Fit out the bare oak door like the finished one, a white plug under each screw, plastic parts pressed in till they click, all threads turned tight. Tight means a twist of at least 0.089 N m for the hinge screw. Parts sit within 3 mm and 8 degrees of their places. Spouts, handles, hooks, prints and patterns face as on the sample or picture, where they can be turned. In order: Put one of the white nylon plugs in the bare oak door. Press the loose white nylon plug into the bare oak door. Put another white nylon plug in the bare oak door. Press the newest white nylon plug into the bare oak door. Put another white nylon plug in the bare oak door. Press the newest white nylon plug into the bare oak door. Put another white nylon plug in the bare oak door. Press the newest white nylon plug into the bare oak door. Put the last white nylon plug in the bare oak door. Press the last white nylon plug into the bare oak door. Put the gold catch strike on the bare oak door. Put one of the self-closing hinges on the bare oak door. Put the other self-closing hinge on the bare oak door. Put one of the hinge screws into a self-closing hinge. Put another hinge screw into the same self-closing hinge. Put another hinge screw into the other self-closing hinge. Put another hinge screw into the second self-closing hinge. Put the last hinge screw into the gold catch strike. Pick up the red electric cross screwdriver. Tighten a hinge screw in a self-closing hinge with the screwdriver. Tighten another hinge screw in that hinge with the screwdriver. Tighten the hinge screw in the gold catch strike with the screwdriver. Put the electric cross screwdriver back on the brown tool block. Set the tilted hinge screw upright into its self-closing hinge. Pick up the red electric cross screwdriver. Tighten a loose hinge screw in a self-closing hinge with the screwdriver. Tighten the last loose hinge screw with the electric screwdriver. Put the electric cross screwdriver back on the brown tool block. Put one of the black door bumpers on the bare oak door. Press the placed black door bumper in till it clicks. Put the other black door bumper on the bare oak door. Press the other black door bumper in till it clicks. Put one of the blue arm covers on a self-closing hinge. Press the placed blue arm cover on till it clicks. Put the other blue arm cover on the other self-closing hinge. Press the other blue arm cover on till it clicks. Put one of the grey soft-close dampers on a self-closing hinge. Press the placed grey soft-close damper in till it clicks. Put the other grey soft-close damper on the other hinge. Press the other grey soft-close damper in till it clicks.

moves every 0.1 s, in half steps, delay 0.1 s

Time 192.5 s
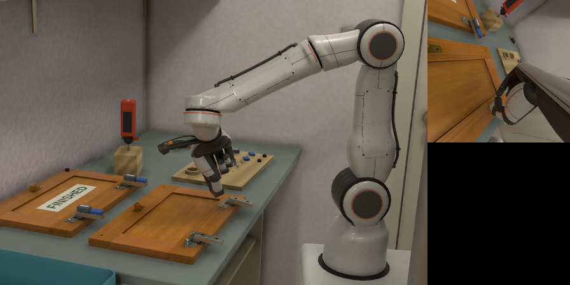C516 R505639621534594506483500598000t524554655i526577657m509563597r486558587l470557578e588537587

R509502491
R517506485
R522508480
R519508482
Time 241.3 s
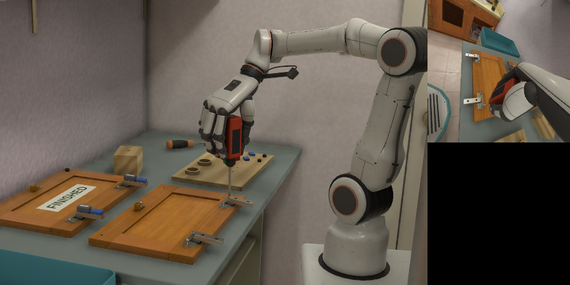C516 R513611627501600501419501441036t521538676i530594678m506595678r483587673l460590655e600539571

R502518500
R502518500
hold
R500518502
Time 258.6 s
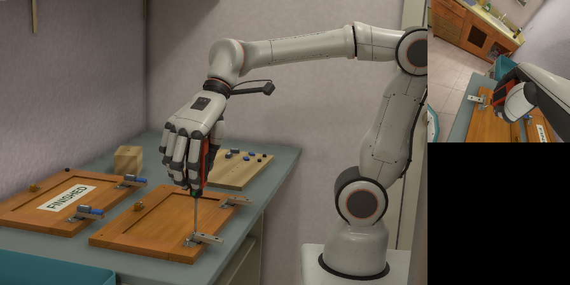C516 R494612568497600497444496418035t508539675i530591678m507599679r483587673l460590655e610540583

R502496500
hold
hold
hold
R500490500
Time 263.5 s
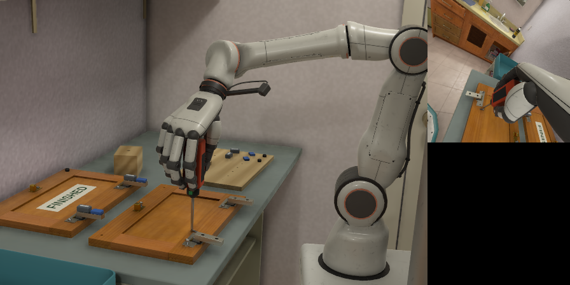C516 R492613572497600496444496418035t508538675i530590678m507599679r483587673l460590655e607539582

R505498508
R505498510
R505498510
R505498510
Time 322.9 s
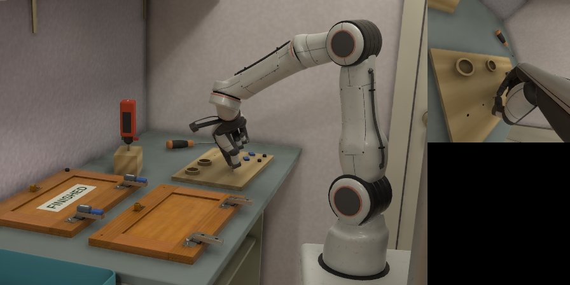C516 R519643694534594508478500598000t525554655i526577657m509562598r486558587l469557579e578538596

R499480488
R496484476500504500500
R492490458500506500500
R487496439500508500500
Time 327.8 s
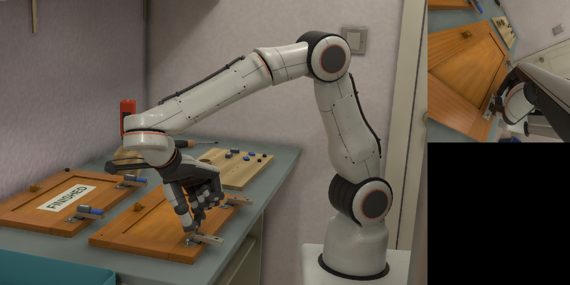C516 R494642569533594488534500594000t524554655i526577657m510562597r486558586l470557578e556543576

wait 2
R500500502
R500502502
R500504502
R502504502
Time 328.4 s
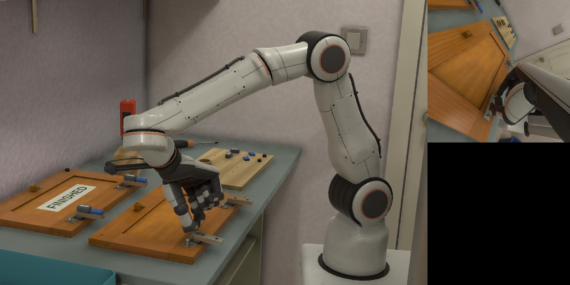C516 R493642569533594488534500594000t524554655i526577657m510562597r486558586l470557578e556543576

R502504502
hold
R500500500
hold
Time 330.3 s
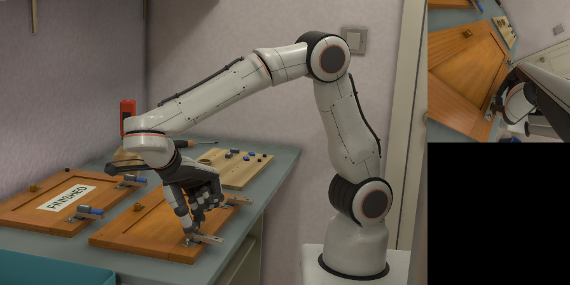C516 R494643569533594488534500594000t523556654i526576656m510562597r486558586l470557578e556543576

hold
R500496500t501499500i500501500m499500502r500500501l500500502
R502494500t500495500i499505500m499499504r500500503
R508494499t500493501i499508501m499500507r499501505l500500504
R514496499m500500507
R510496499m500500503r500500503l500500502
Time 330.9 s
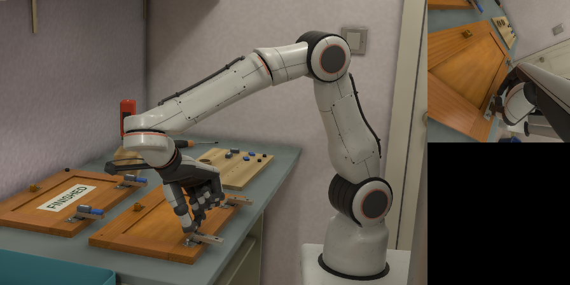C516 R494642569533594488534500594000t524552654i526581656m509561601r486558589l469557580e557543576

R504498500m500500501l500499502
Rt500499500r500499502
Rl501499501
Rr500499501l501499501
hold
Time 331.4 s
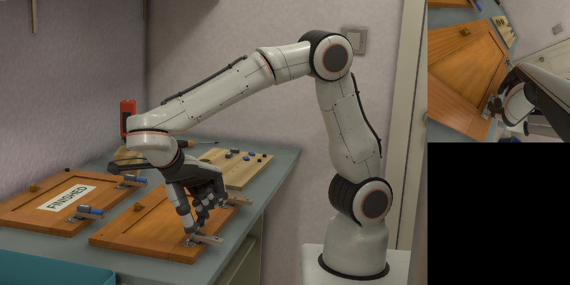C516 R495642569533594488534500594003t524549655i525584657m509561605r486557594l470555584e558543576

R502496502
R502488502
R502480502500500502500
R502476500501500506500
R504470500503500512500
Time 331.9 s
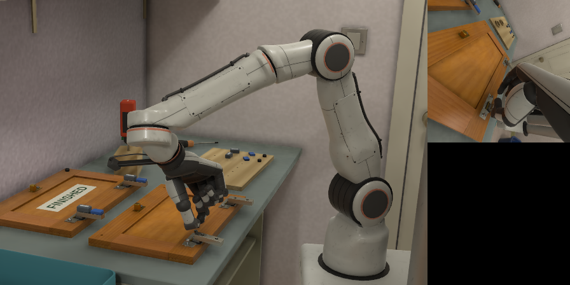C516 R495639569531594488534500594003t524549655i525584657m509561605r486557594l470555585e559542576

R508456499508500521500
R508444499511500529500
R508450499510500525500
R506466499508500517500
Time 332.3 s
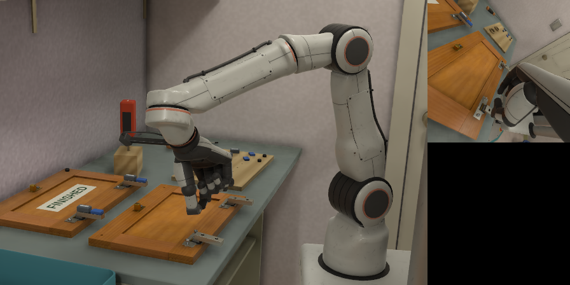C516 R495630569515599494534501594003t524549655i525584657m509561605r486557594l470555584e569539579

R502486500
R500496502
R500500502
hold
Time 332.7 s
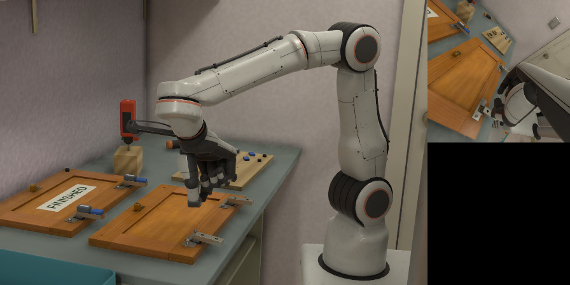C516 R495627569510599496534500594003t524549655i525584657m509561605r486557594l470555585e573538580

Ri500501500
Rt500495506i499504505m500501506r500499501
Rt500478518i498527519m499504528r500496516l501498505
Rt500455522i497548521m497533559r498510552l501501537
Rt499450513i501549511m495576562r495558575l496534565
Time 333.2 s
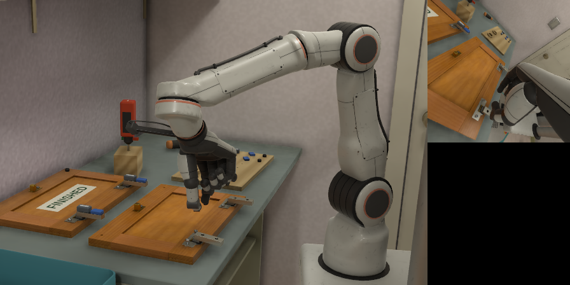C516 R495627569510599496534500594028t524534669i523603673m508562626r486553605l470553589e573538580

Rt499462502i503533500m496571539r496590557l488583555
Rt498481498i507515498m500545510r499572522l490586520
Rt498491498i505506499m502521500r501531501
Rr501514498l500518492
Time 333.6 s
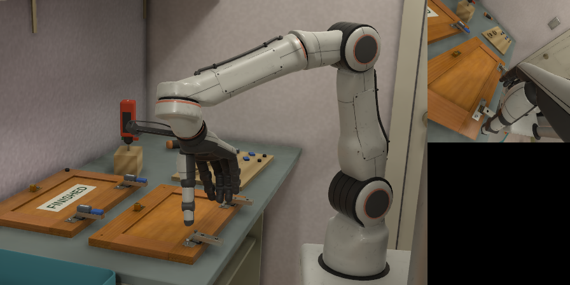C516 R495627569510599496534500594135t522487676i528647677m505639678r482639674l460636651e573538580

Ri501501500l500506497
Rt500499500m500502500
hold
R502496502t500510502i500496501m500495500r500496499l500497502
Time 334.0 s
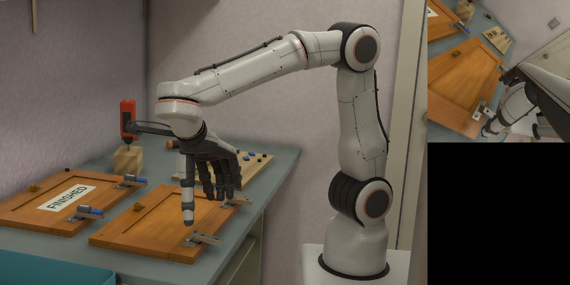C516 R495627569510599496534500594136t521484675i530647677m506649678r483649673l460647646e573538580

R500488504t500516502i500490501m500489500r500490500l500493504
R499482512500496502500t500511501i500490500m500488500r500489500l501492504
R498486528498488502500t500509500i500494499m500488500r500488500l501492504
R498492548498482502500t500509499i500493499m500488500r500489500l501492504
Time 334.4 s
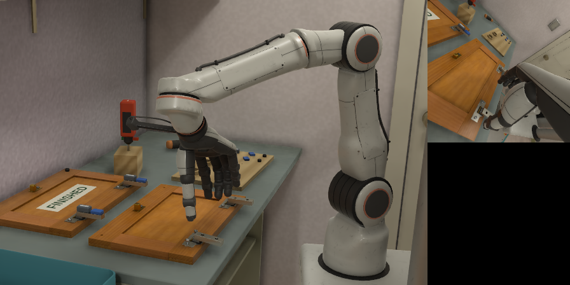C516 R495625570510599496532500595116t522499677i530635679m506637678r483638673l461639650e574538580

R494494571498474502500t500510500i500490500m500488500r500489500l500493503
R491492585498468502500t500510500i500490500m500488500r500488500l500492503
R492492593498464504500t500509500i500489500m500495500r500489500l500492502
R492492595500464504500t500502500i500497500m500495500r499495500l500491501
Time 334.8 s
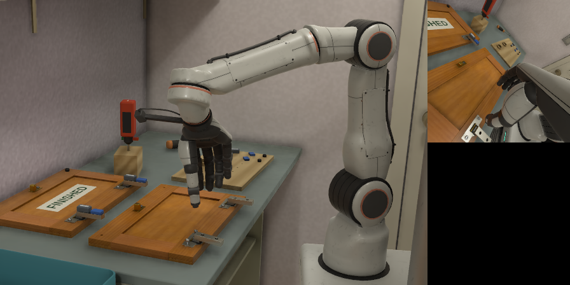C516 R493624586509599496512503599091t522511677i530624678m506622678r483623673l461629654e583537585

R492492595500464504500t500502500i500496500m500496500r499497500l500494500
R492494593500464504500i500499500m500499500l500497500
R492494593501464506500t500512499i500493499m500498499
R492492593503466506500t500501500i500498500m500499500
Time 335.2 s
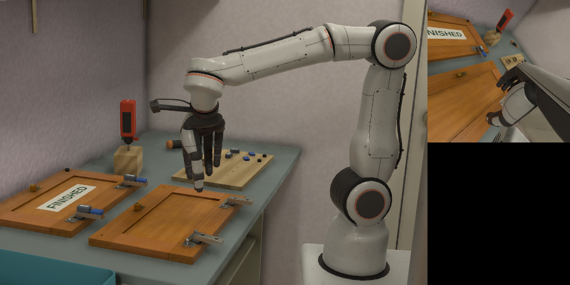C516 R491623606509600496484506599083t522514677i530619678m506619678r482618673l461621655e595537588

R492492593503466506500t500508500i500495500m500496500
R490492595501464506500t500496500i500501500m500500501
R490492595501464506500t500497500
R490492595503464506500m500501500
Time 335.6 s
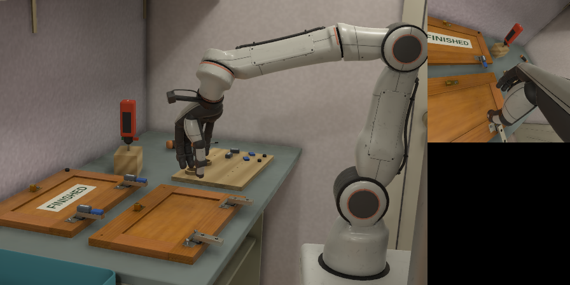C516 R488621626507600496458507590076t522519677i530615678m506616678r482618673l461621655e603538585

R490492595503464506500i500501500
R492492595503464506500
R492494595503466506500
R490494593503466506500
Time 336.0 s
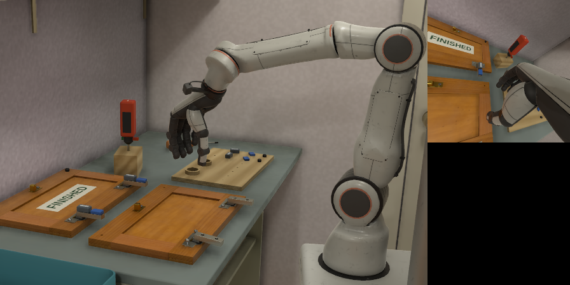C516 R486620645505600497434506575079t521516677i530617678m506617678r482618673l461621655e600538581

R490492593503466506500
R492492593503466506500
R492494593502466504500
R490494591500466504500
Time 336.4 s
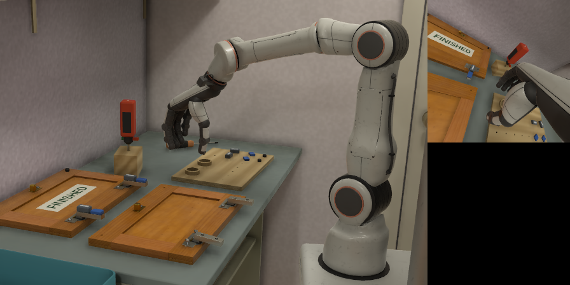C516 R484619665503600498417504555080t521516677i530617678m506617678r482618673l461621655e590537585

R488494593500466504500
R490494593502466504500
R490494593502466504500
R486494592500466504500
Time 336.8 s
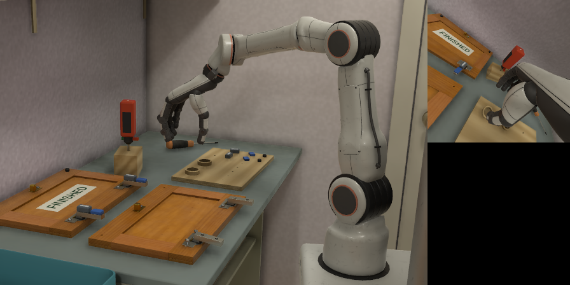C516 R481618682502600499406502534080t521516677i530617678m506617678r482618673l461621655e578538599

R473496581500472504500
R456498568502478504500
R432498552502488502500
R413498542
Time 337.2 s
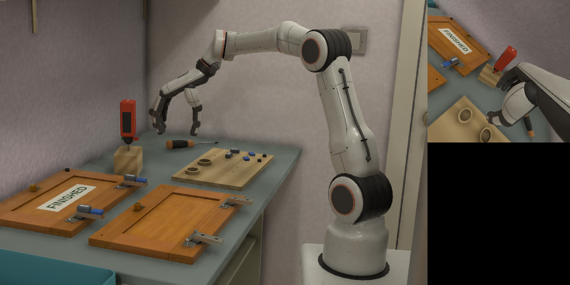C516 R473617702500600499401500512080t521516677i530617678m506617678r482618673l461621655e567545617

R403498534
R400498531502500502500
R406498528
R418498523
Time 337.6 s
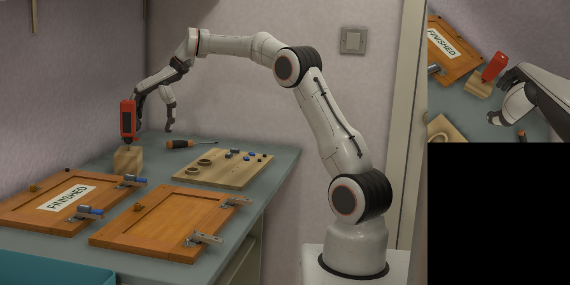C516 R455616709501600499401501511080t521516677i530617678m506617678r482618673l461621655e553557631

R439498517
R465496509
R484494503
hold
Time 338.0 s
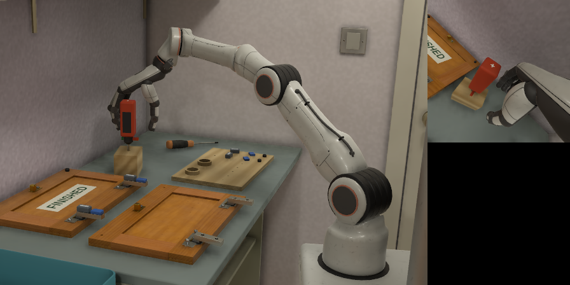C516 R441617713501600499401501511080t521516677i530617678m506617678r482618673l461621655e542570639

hold
hold
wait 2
R502494496
R501494494
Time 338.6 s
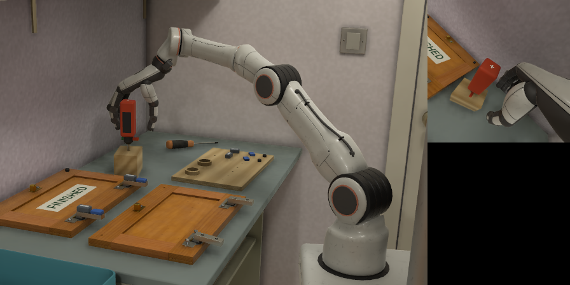C516 R441617713500600500401500511080t521516677i530617678m506617678r482618673l461621655e542570639

hold
hold
hold
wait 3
R499498488t500502500i500499500m500499500r500498500l500498500
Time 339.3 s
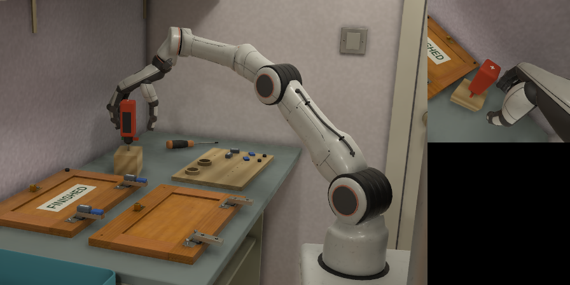C516 R441616713500600500401500511080t521516677i530617678m506617678r482618673l461621655e542570638

R498498474t500508500i500496500m500498500
R498498458t500503500i500498500m500499500
R497498446t500499500m500499500
R495496440
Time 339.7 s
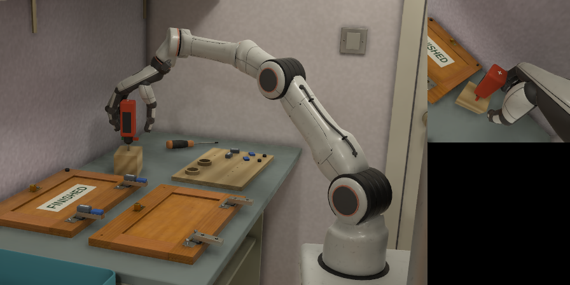C516 R440616706500600500401500511073t522521677i530614678m506616678r482617673l461619655e544565635

R493496438
R496498452
R497498466
R501498486
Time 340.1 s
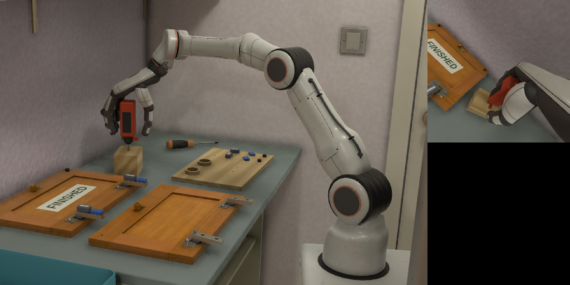C516 R439616695500600500401500511076t521518677i530614678m506615678r482616673l461619655e547557626

hold
hold
hold
R500496498t500505500i500495500m500495500r500495500l500495500
hold
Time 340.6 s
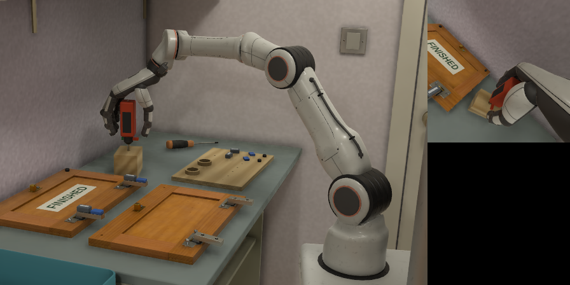C516 R439616694500600500401500511076t521518677i530614678m506615678r482616673l461619655e547556625

R500498498i500495500m500495500r500495500l500495500
Rt500504500i500495500m500495500r500495500l500495500
Rt500504500i500495500m500495500r500495500l500495500
Rt500504500i500495500m500495500r500495500l500495500
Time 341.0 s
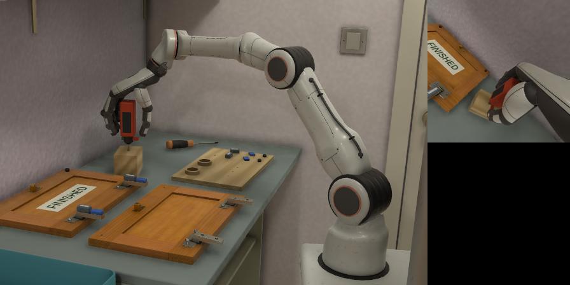C516 R438616694500600500401500511064t522523677i530608678m506609678r482610673l461612655e547557625

Rt500504500i500495500m500495500r500494500l500495500
Rt500504500i500495500m500495500r500494500l500495500
Rt500505500i500495500m500495500r500494500l500495500
Rt500505500i500495500m500495500r500494500l500495500
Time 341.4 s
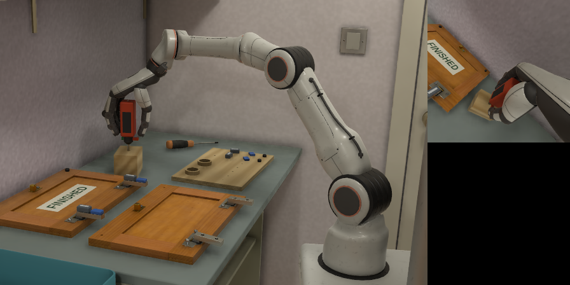C516 R438616694500600500401500511052t522528677i529601678m506602678r482603673l461605655e547557625

Rt499505500i500495500m500495500r500494500l500495500
Rt499505500i500495500m500495500r500494500l500495500
Rt500505500i501500500m499500500r500494500l500495500
Rt500501500i500499500m500499500l500494500
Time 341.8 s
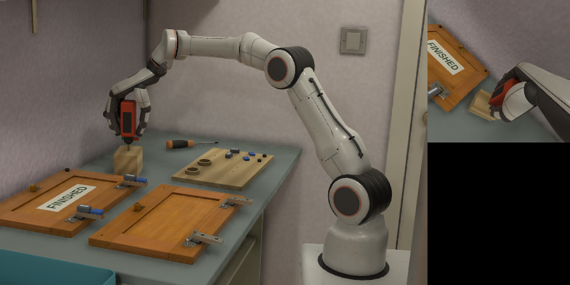C516 R438616694500600500401500511041t521534677i529596678m506596678r482595673l461599655e547557625

Rt501514496i500493498m500496498
Rt502528492i499484496m500491497
Rt504538487i499480494m500489496
Rt503536488i499480494m500489496
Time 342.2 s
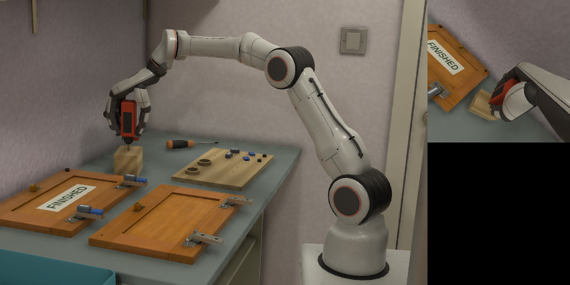C516 R438616694500600500401500511038t521537676i530595678m506596678r482591673l461593655e547557625

Ri499478494m501487496r500499500
hold
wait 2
R502492498
R502484498
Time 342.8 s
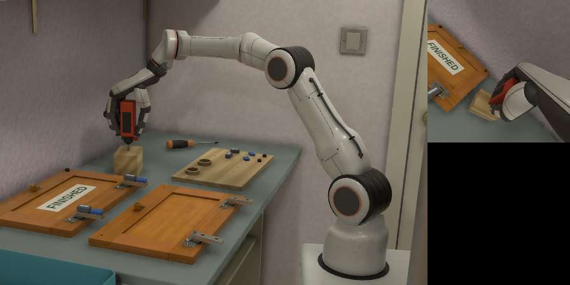C516 R438616694500600500401500511036t522539676i529595678m506596678r482590673l461593655e547557625

R502466498
R502450500
R502434498
R502430498
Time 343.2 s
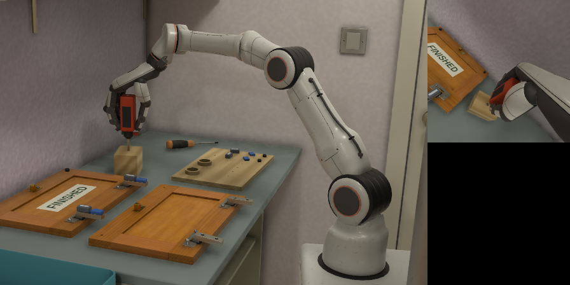C516 R438611694500600500401500511036t522539676i529595678m506596678r482590673l461593655e547557626

R502436498
R502452498
R503470494
R507482485500502500500
